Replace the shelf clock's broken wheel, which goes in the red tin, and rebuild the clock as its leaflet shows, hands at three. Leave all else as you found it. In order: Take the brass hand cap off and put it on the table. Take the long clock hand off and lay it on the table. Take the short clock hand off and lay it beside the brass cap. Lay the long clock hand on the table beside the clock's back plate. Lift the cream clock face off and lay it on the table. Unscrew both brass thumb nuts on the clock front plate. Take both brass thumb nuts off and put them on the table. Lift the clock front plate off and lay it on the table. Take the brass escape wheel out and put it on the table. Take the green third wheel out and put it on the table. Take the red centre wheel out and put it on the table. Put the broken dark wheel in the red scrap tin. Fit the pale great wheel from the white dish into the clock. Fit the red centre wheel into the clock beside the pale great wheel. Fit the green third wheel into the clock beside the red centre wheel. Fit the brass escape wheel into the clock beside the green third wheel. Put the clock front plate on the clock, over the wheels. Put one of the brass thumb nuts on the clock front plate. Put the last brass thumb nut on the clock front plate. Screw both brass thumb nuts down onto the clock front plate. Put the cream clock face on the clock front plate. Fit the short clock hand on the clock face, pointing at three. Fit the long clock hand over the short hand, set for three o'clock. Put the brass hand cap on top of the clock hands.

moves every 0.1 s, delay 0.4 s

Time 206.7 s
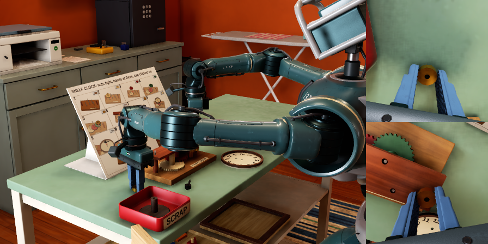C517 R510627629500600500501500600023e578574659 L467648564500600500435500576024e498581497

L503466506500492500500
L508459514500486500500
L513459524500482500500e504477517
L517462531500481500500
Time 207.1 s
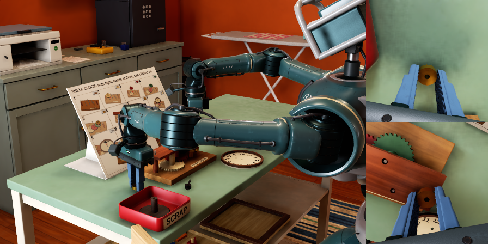C517 R510627629500600500501500600023e578574659 L467641565500600500431500573024e499579497

L519470533499482500500
L519479532500482500500
L515491526500482500500
L510503517500483500500
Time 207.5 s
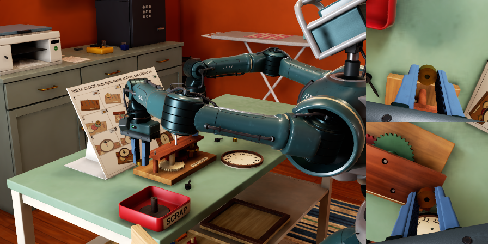C517 R510627629500600500501500600023e578574659 L473624576500600500415500552024e500570504

L506508510500487500500
hold
hold
hold
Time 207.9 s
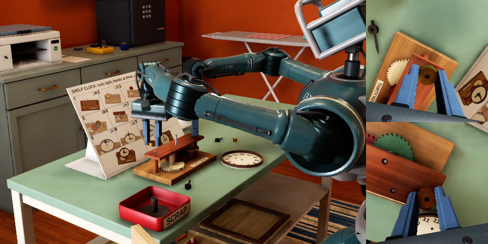C517 R510627629500600500501500600023e578574659 L479621585500600500405500530024e502568514

hold
L500503500
L501506500
L501507500
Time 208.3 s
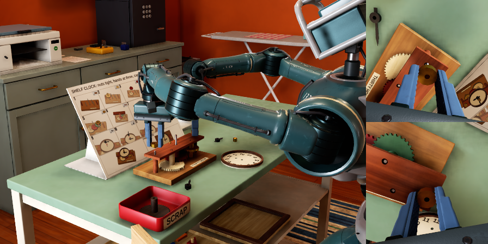C517 R510627629500600500501500600023e578574659 L479622586500600500403500526024e502568514

L500507500
L499506500
L500506500
L500506500
L500505500
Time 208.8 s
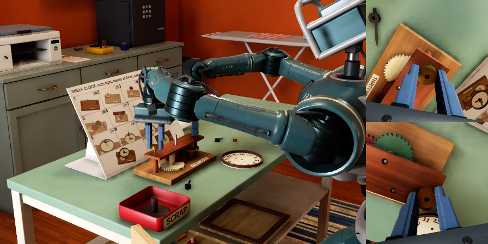C517 R510627629500600500501500600023e578574659 L479625586500600500403500526024e501569514

L500503500
hold
hold
R500502500500522500500 L500502500500521500500e500500499
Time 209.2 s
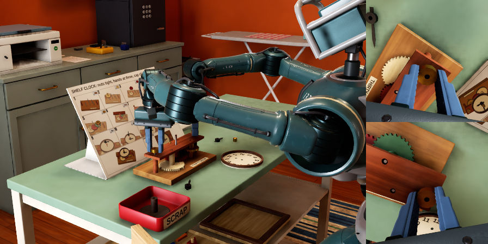C517 R510627629500600500501500600023e578574659 L479627586500600500403500526024e501570514

R500502500500544500500 L500502500500543500500
R500502500500551500500 L500502500500552500500
R501502500500552500500 L500502500500553499500e499504500
R501502500500553500500 L500502500500552499500
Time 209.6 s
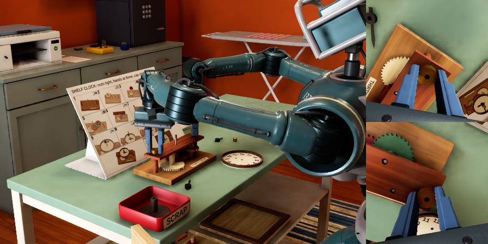C517 R510627629500600500514500599023e578573659 L479627586500600500407500538023e501570514

R501502501500553500500 L500502500500552500500
R501502501500552500500e501493499 L500502500500553500500e500502499
R501502501500552499500 L500502500500553500500
R501502501500553499500 L500502500500552500500
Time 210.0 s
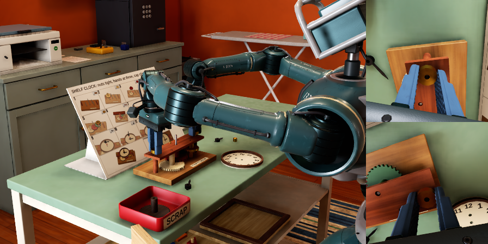C517 R510627629500600500585500552023e578572659 L479627586500600500470500595023e501572514

R501502501500553500500 L500502501500552500500
R501502501500553499500 L500502501500553500500e499504501
R502502501500553499500 L500502501500553500500
R502502501500553499500 L500502501500553500500
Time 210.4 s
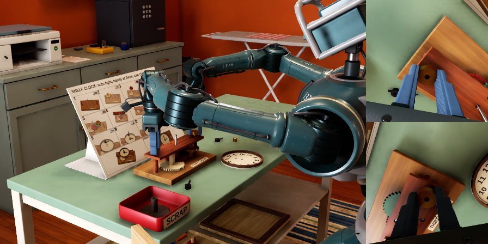C517 R510627629500600500599500486023e579570658 L479627586500600500538500593023e500574513

R502502501500552499500e501493498 L500502501500553500500e500502501
R502502501500552499500 L500502501500552500500
R502502501500553499500 L500502501500552500500
R502502500500553499500 L501502501500553500500e500502499
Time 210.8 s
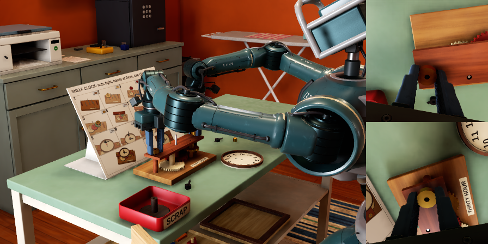C517 R510627629500600500559500419023e579568658 L479627586500600500593500538023e500576513

R502502500500553499500 L501502501500553500500
R502502500500553499500e501492497 L501502501500553500500
R502502500500552499500 L501502501500553500500
R502502500500552500500 L501502501500553500500
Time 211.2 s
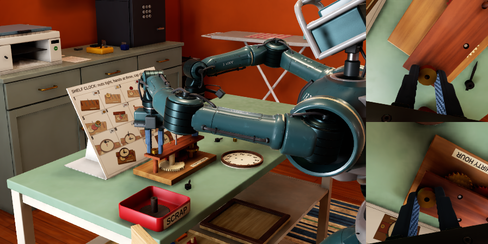C517 R510627629500600500484500401023e579565657 L479627586500600500592500461023e500576513

R502502500500553500500 L501502501500552500500e500501500
R502502500499553499500 L501502501500552500500
R502502500499552499500e500490495 L502502501500553500500
R502502500500552500500 L502502501500553499500
